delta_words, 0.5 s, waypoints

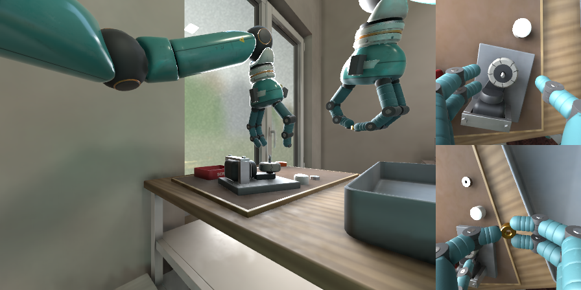R 276 -30 332, 3 95 30, 36 27 -89, 9, tips 0 -16 129, 12 10 131, -12 10 130. L 137 -9 419, 19 98 10, 48 0 -88, 66, tips 0 42 146, 12 -41 146, -12 -41 146. Base. Head 8 0. Camera 112, 0 0 100, 100 0 0

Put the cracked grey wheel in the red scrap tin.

R right 0 tipaway 0 close 3t500501500i500499500m500499499 L left 6 down 52 away 6 tipright 1 open 1t500500500i500500500m500500500 B500500500
